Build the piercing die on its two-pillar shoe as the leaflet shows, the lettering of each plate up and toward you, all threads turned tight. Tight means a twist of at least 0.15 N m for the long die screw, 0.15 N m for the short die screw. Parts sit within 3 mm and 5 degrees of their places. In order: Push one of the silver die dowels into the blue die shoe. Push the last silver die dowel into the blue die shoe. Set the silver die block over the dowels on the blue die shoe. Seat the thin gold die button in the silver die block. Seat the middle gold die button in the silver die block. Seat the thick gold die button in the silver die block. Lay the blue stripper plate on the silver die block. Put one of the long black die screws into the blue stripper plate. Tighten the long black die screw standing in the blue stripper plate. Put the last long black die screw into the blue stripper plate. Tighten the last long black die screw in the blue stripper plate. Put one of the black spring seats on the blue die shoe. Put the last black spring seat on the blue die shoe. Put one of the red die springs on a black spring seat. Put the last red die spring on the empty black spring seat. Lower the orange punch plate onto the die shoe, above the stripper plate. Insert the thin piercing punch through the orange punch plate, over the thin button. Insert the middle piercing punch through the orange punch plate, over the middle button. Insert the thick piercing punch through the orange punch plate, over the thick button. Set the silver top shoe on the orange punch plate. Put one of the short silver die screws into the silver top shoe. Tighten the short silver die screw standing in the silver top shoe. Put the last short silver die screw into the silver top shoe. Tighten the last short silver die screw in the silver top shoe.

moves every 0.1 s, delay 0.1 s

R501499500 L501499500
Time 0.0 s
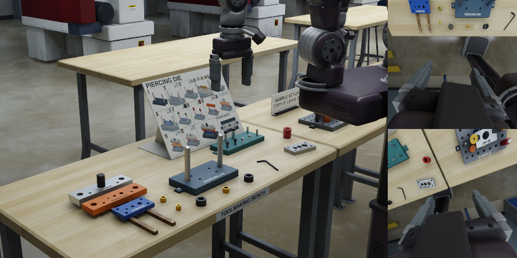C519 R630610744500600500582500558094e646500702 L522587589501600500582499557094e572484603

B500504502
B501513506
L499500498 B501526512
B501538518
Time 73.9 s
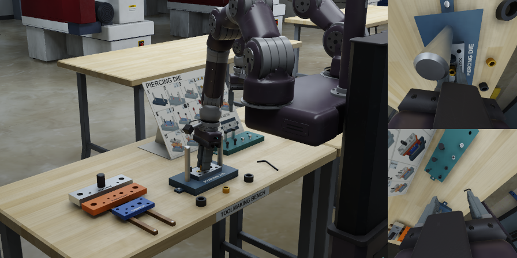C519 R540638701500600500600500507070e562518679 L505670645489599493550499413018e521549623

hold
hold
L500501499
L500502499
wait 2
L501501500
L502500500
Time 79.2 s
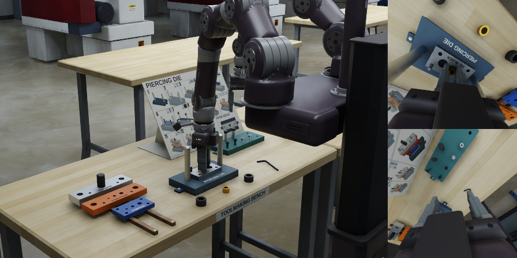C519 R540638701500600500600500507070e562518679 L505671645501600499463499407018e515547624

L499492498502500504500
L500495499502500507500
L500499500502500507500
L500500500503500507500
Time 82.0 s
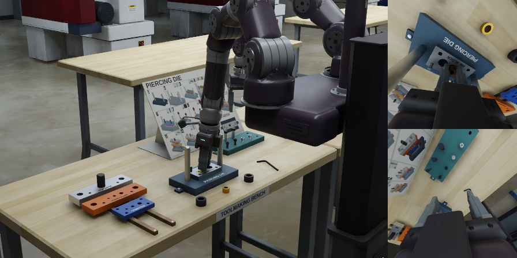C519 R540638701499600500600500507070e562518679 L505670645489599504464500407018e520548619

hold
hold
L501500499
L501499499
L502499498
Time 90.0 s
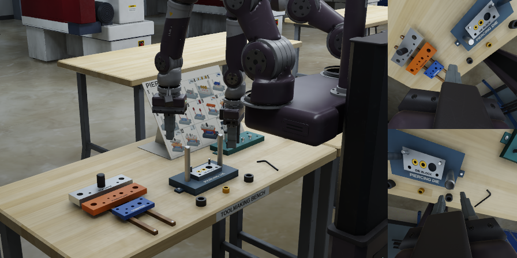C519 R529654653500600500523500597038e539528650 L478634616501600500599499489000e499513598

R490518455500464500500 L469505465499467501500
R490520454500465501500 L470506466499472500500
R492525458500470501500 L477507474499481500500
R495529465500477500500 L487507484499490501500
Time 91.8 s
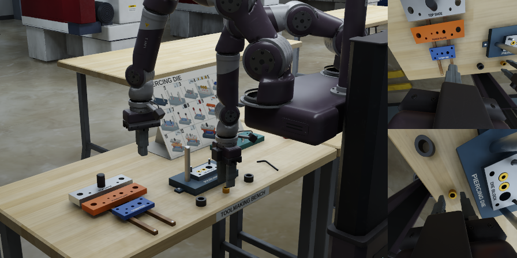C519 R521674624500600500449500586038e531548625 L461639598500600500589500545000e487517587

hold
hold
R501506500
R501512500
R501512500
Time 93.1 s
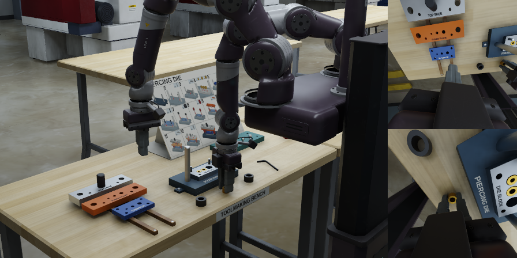C519 R521679624500600500449500586021e530553625 L461639598500600500589500545000e487517587

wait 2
R501492500500499500500
R500484502500497500500
R496476511500490500500
R492472521500481500500
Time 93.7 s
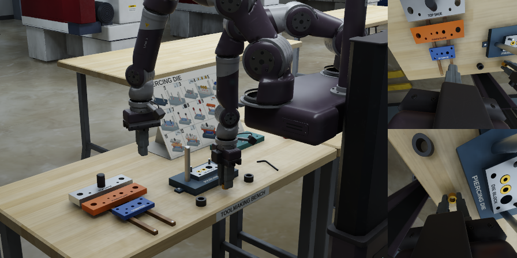C519 R521675624500600500445500584021e531550625 L461639598500600500589500545000e487517587

R487474528500473499500
R483480533500468499500
R482484536500467499500
R483488536502469499500
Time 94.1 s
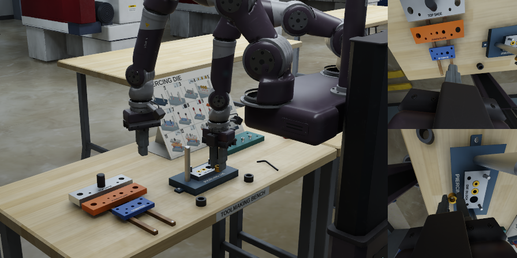C519 R515665637500600500416500555021e531540635 L461639598500600500589500545000e487517587

R486496531507476498500
R491505524511484497500
R495509515510492498500
R498510506506497499500
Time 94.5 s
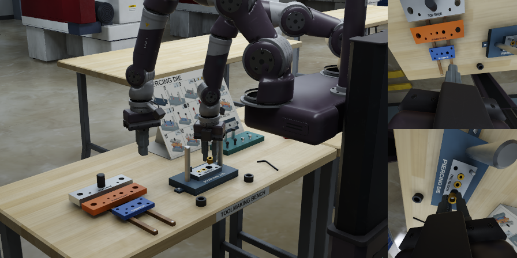C519 R509665649503599510404501526021e531541641 L461639598500600500589500545000e487517587

R500508501502499500500
R501504500
R502501500
hold
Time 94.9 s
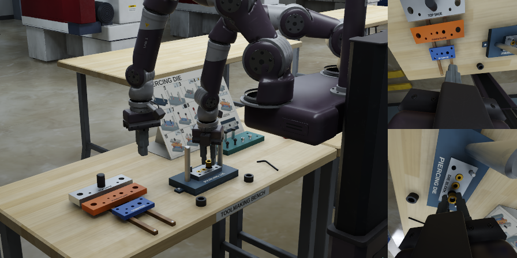C519 R509667650504599513403500525021e530545640 L461639598500600500589500545000e487517587

hold
hold
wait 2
R501500500501499500500
R501501500
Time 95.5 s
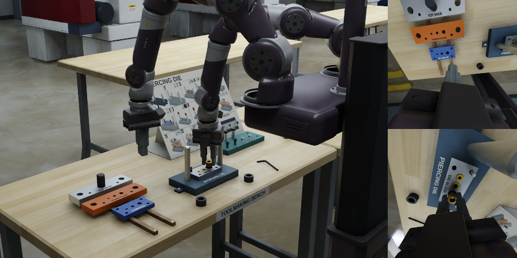C519 R509668650504599513403500525021e530545640 L461639598500600500589500545000e487517587

hold
R502501500
R501502500
R501502500
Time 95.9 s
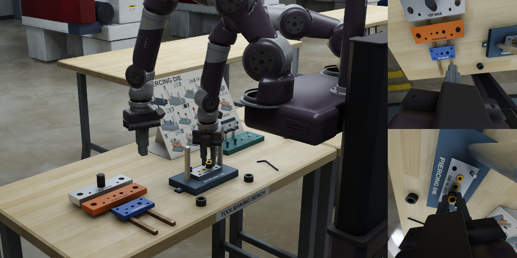C519 R509668650504599514403500524021e530546640 L461639598500600500589500545000e487517587

R501502500
R501502500500500501500
hold
hold
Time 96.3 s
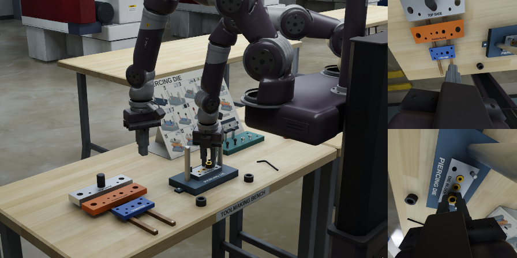C519 R509669650503599514403499524021e530547640 L461638598500600500589500545000e487517587

R501501499
R501500499
R501500499
R501500498 L502498500
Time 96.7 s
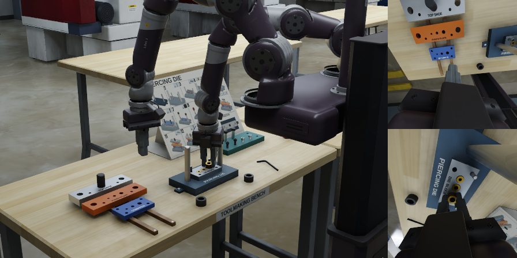C519 R509669650503599514403500524021e530547639 L461639598500600500589500545000e487518587

R501500498
R501500498
R501500499
R501501499
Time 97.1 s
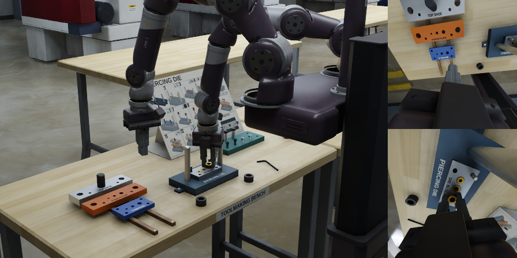C519 R509669649503599515403500524021e530547639 L461638598500600500589500545000e487517587

R501502499497500501500
R501501500495500501500
R501501500494500502500
R501501500493500502500
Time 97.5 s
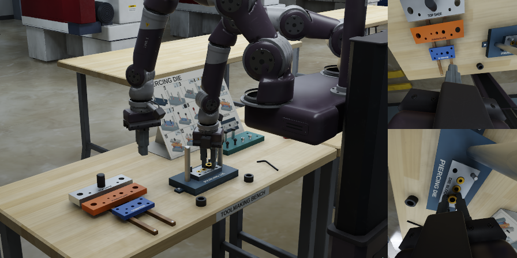C519 R509670649502600510403500524021e530547641 L461638598500600500589500545000e487517587

R501501500494500502500
R501500501495500501500
R501499501497500501500
hold
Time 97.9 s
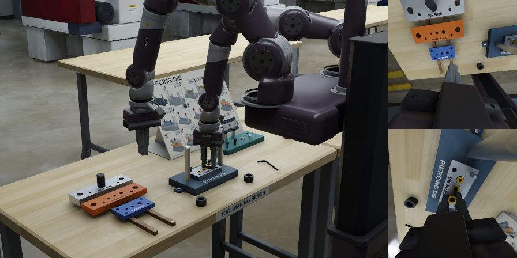C519 R509670650500600501403500524021e530547645 L461638598500600500589500545000e487517587

hold
hold
hold
R502500500500500500510
R502500500500500500508
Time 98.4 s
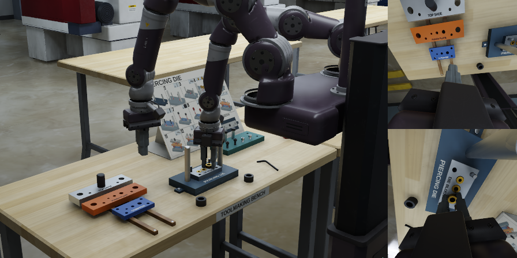C519 R509670650499600501403499524024e531547646 L461638598500600500589500545000e487517587

R501499499
R501495499
R501491500
R502490500499500500500
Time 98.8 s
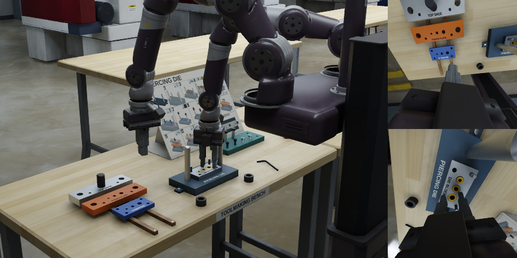C519 R508669649499600501403499524029e531547645 L461638598500600500589500545000e487517587

R501491500
R501494500
hold
hold
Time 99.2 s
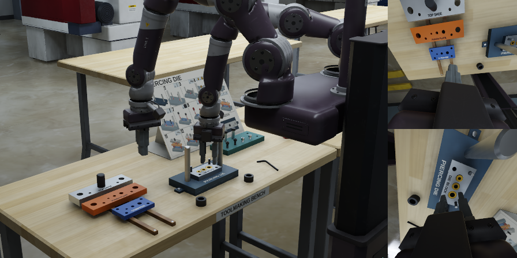C519 R509667649500600500403500524029e531544646 L461638598500600500589500545000e487517587

R501499500500500500471
hold
hold
hold
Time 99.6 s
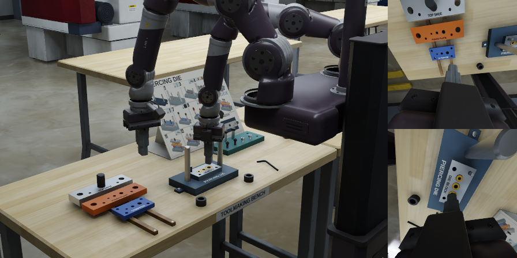C519 R509666649500600500403500524000e531543646 L461638598500600500589500545000e487517587

hold
R502503500
R502507500
R502508500
R502508500
R503508499
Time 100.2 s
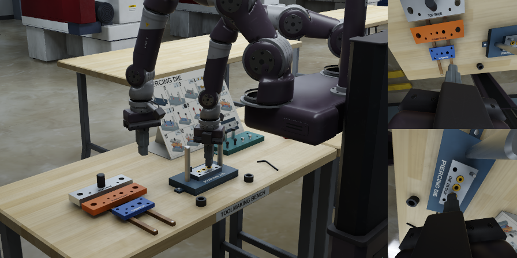C519 R509669649500600500403500524000e531546646 L461638598500600500589500545000e487517587

R503508499
R503509499
R503512499
R503513499
